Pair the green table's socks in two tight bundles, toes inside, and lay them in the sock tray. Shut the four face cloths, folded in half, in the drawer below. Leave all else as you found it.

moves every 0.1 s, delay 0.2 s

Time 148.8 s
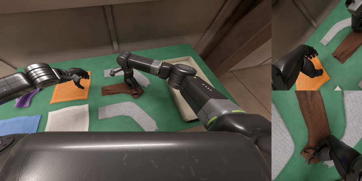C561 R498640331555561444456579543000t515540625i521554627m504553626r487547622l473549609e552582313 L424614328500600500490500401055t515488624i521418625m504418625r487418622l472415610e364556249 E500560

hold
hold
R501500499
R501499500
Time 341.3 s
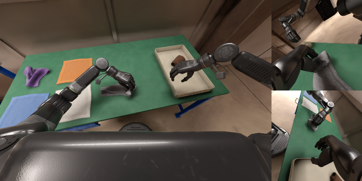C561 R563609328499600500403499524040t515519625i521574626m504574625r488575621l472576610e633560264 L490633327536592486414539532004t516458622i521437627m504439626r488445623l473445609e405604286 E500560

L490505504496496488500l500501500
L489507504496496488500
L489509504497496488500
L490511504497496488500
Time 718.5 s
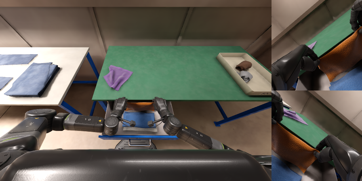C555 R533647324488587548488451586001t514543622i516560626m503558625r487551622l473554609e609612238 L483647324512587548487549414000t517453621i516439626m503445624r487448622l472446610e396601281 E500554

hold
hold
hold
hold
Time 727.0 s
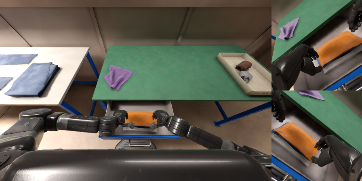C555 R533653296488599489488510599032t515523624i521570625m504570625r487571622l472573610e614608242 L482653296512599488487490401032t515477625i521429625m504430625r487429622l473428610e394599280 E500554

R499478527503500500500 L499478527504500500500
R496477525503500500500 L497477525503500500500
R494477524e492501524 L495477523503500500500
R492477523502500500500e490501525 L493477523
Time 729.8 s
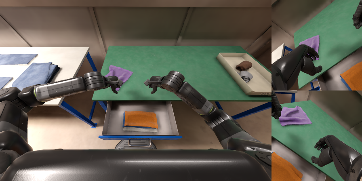C555 R526621337488599498488500599032t515523624i521570625m504570625r487571622l472573610e598607278 L470621337512599498487500401032t515477625i521429625m504430625r487429622l473428610e386575288 E500554

R489500512500502500500t500507500i500493500m500493500r500494500l500492500 L488499514500502501500t500494500i500507501m500508501r500505500l500507500
R481500521501504499500t500502500i500499500m500500501r500495500l500495500 L479499525501504501500i500510500m500510500r500505500l500505500
R476500527501505499500t501513497i500494498m500498499r500496500l500496500 L475500531501505501500t500495500m500506500r500505500l500505499e491488494
R473501530501505499500t500502500i500497500m500496500r500496500l500496500 L472501535501506501500t500496500m500503500r500505500l500504499
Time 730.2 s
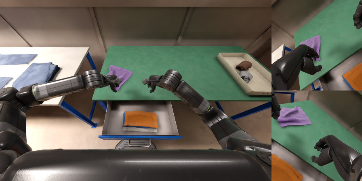C555 R524621340488599498490500599024t515527624i521566625m504566625r487566622l472568610e596607280 L467621341512599498486499401023t515472625i521434626m504434626r487433622l472432610e384574288 E500554

R473502531500505499500t500501501r500496500 L472501535500506501500t500498499i500502499m500501499r500504500
R474503530500505499500t499499502i500499501 L474501534500506501500t500493498i500504499m500503499l500502500
R474503530501506499500t500502500i500497500m500497500 L476501533501505501500t500499500i500501500m500501500
R475504529501506499500t500508498i500496499 L478501532501505501500t500495499i500502500m500501500
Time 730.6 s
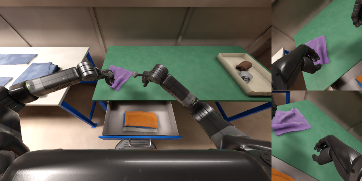C555 R514622351490599499496501600018t515531624i521563625m504563625r487562622l472563610e584607288 L457622354510599497478499402013t515468624i521440625m504440625r487439622l472437609e382570286 E500554

R474504529501505499500t502517494i500491497m500495498r500497500l500497500 L479502531501506501500t500502501i500500501m500501500r500503500l500501500
R474504529501506499500t500502500i500497500m500497500 L480502530501506501500t500501500i500499500l500503500
R474505530501506499500e467488516 L481503529501506501500t501494498i500503499m500503499
R472507531501507499500t499494502i500503501m500501500e464486515 L481505530501506501500t500499500i500501500m500501500l500501500
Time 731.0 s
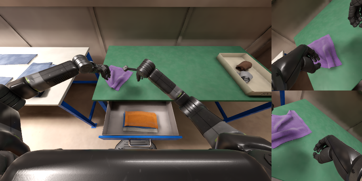C555 R505624363491600500504500600000t516542621i521556623m504559624r487559622l472562610e571605295 L449623366509600497471500404009t515465624i521442625m504441625r487441622l472438609e383569287 E500554

R472509532502508500500t501510497i500495498m500497499e461485514 L481507530501507502500t500498500i500502500l500501500
R470512532502509500500t500498500i500501500m500500501e459482513 L482511529501507502500t500492498i500505499m500502500
R471514531502509500500t500505499i500497500m500498500e460475515 L483513528502507501500t500501501i500499500m500500501
R473516529502508499500t501511496i499494498m500496498e462470515 L485517525502507501500t500501500i500501500m500501500
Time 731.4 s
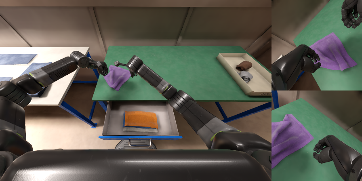C555 R494628375492600501513500599000t516542622i521556624m504557624r487558622l472560610e557600301 L441626378507600497462500407004t515463623i521444625m504443625r487442622l472440609e386569291 E500554

R477518525503508499500t502515494i499492497e464470512 L489520522501507501500t499505502i500497501m500499500
R483522519502507499500t499493502i500503501m500501501e466476505 L494524516501505502500
R489524513502505500500t500493503i501502501e471483502 L498527511501504502500
R495524506t500491504m500503502e481489500 L500527506
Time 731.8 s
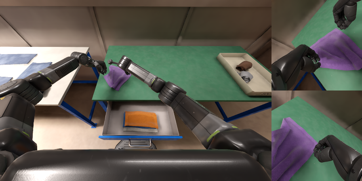C555 R484634386495600504524497597000t515546621i520555624m504554623r487558622l472560610e543589306 L436633387506600497454500411005t515463624i521444625m504443625r487442622l472441609e393572295 E500554

R499520503t500496502i500501501e488494499 L501523503
R501511500e493497499 L501513500
Re495499500 L501505499
hold
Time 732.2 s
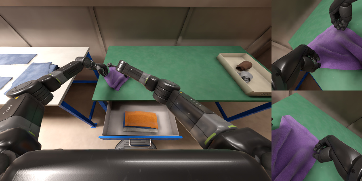C555 R482643389495600505527496596006t515537625i521557625m504557625r487558622l472560610e535585307 L435643390504600498452500412006t515464625i521443625m504443625r487442622l472441609e398577298 E500554

R501499499
hold
R501499499500501500500
hold
hold
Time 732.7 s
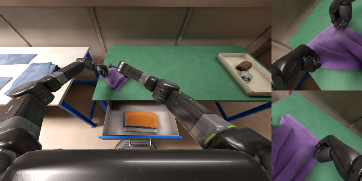C555 R481644389495600505527496596006t515536625i521558626m504557625r487558622l472560610e534584307 L435644390504600498452500412006t515464625i521443625m504443625r487442622l472441609e399578298 E500554

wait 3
R502498499 L502498499
hold
R502497498
L501498498
hold
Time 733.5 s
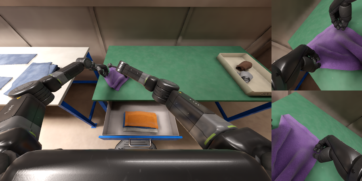C555 R482644389495600505527496596006t515536625i521558626m504557625r487558622l472560610e534584307 L436644390504600498452500412006t515464625i521443625m504443625r487442622l472441609e399578298 E500554

R501499499
L501499499
R501500499
R501500499 L501500499
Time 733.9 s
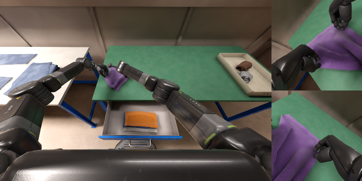C555 R482644389495600505527496596006t515536625i521558626m504557625r487558622l472560610e534584307 L435644390504600498452500412006t515464625i521443625m504443625r487442622l472441609e399578298 E500554

R501501499 L501500499
L501501499
R501501498 L501501499
R501501498
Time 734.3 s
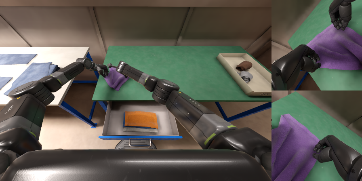C555 R482644389495600505527496596006t515536625i521558626m504557625r487558622l472560610e534584307 L435644390504600498452500412006t515464625i521443625m504443625r487442622l472441609e399578298 E500554

L501500499
R501500499
Rt500499500 L501500499
hold
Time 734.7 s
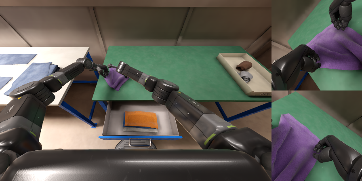C555 R481645389495600505527496596005t515537625i521558626m504557625r487558622l472560610e534585307 L435645390504600498452500412006t515464625i521443625m504443625r487442622l472441609e399578299 E500554

Lt501499500
Rm500501500
Lm500500501
R505500498 L501500498500498500500
R510500498500499501500 L501500497500496500500
R518500498500498501500m499501500 L501500496500494500500
R522501497 L502500496500493500500
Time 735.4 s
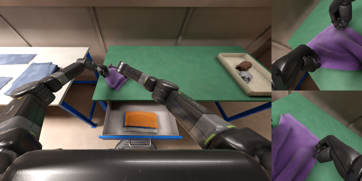C555 R482645389495600505527496596006t515537624i521558626m504557625r487558622l472560610e534585307 L436645390504600498452500412005t515463625i521443625m504443625r487442622l472441609e399578299 E500554

R524501497500498500500 L502500495500492500500m501499500
R524501497500498500500 L502500494499491500500t500501500
R524501497500498500500t499499500 L502500493499491500500i501500500
R523502496500498500500i501500500m500500501 L503500492500491500500m500499500
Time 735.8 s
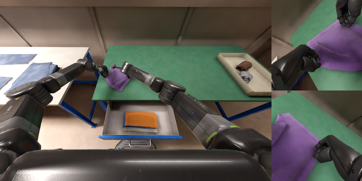C555 R488645388494600505525496597006t516536624i521557626m503558625r487558622l472560610e543588308 L436645389505600499460501408005t515463624i521443625m504443625r487442622l472441609e397578297 E500554

R522502497499498500500m501500501 L503500492500492500500
R521502497499498500500 L503500491500492500500
R521502497499498500500 L503500491500492500500m499500501
R520502497500498500500 L504500491500491500500i499500500
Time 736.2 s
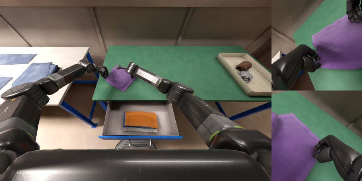C555 R496645388494600506522496597005t516537624i521557625m504557625r487558622l472560610e553590307 L436645387505600499471500404006t515463624i522443625m505442625r487442622l472441609e395577296 E500554

R520502497500497500500t498499500m500502501 L506500490500492500500
R519502497499497500500i499500500 L508501489499493500500
R519502497499496500500 L512500487499493500500
R518502498499497500500m499502501 L515500486500493500500
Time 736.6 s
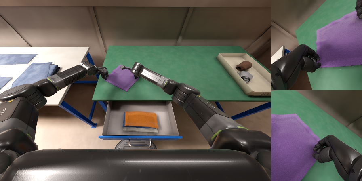C555 R502645387493600505519496598005t516536624i522557625m504557625r487558622l472560610e560592307 L438645384505600499481500402006t515464624i521443625m504443626r487442622l472441609e393578294 E500554

R517502498499496500500 L517500485500493500500
R517502497499497500500i500501500 L518500484500494500500m500499500
R517502497499496500500t499499501 L520500484499494500500t499501500
R516502497499497500500 L521500483500494500500
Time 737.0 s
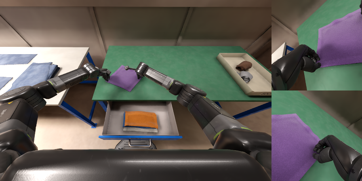C555 R508645386493600504514497599006t515536624i521557625m504557625r487558622l472560610e567592306 L442645380505600500490500400006t515464624i521443625m504443626r487442622l472441609e392579293 E500554

R515502497499496500500 L521500483500493500500
R515502497499496500500m500502501 L520499483500493500500t500501500
R514502497499496500500 L519499484500494500500
R514502498499497500500m500502501 L517500485500495500500
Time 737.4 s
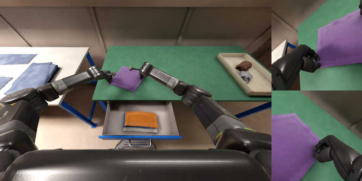C555 R513645386493600503510498600006t515536625i521558625m504557625r487558622l472560610e572593305 L449645374506600500498500400006t514464624i521443625m504442625r487442622l472441609e393581292 E500554

R513502497499497500500t499499500 L516500485500495500500t501500500m501500500
R513502497500496500500 L516500484499495500500
R512502497500496500500m500502501 L516500484499495500500
R512502497499496500500 L515500484500496500500
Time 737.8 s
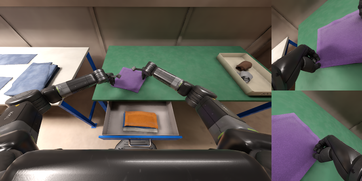C555 R518645385493600502505499600006t515536625i521558625m504557625r487558622l472560610e577592303 L455645368506600501506501400007t514464624i521443625m504442625r487442622l472441609e394584292 E500554

R512502497499496500500i501499500 L515500484500496500500m499500500
R512502497499496500500 L515500483500496500500
R511502496499496500500t499499500 L515500484500496500500i501500500
R511502496499496500500 L515500483500496500500
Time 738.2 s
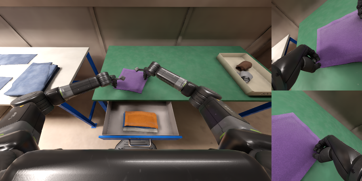C555 R521645385493600501499499600006t515536625i521558625m504558625r487558622l472560610e581592302 L461645363506600501512500401006t515464624i521443625m504442625r487442622l472441609e396586292 E500554

R510502496499496500500 L515500483500496500500
R509502497499497500500i499501500 L514500484499495500500
R508502497499497500500 L512500487t500500501
R506501497 L509500490499497500500i499500500m500500501
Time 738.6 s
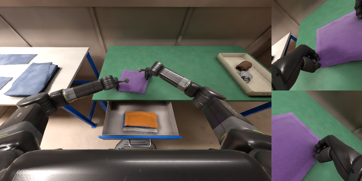C555 R525645384492600500494500600006t515536624i522557625m504558625r487558622l472560610e584592301 L466645357506600502517501402006t515464624i522443625m504443625r487442622l472441609e398589292 E500554

L505500493
hold
hold
Lm501500500
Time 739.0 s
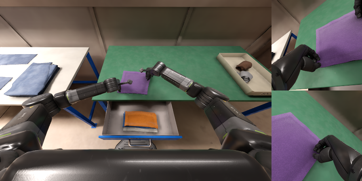C555 R526645383492600499491500600007t514536624i521557625m504558625r487558622l472560610e586591300 L469645353506600501522500402006t515463625i521443625m504443625r487442622l472441609e400591293 E500554

Rt500499499m500501501 Lt500501500
R501500499 L500498499
R501496499 L500495500t500501499
R501491498t501499500r500498500l500498500 L500490501
R501486498t501504499i500498499m500498499r500494500l500494500 L501486502
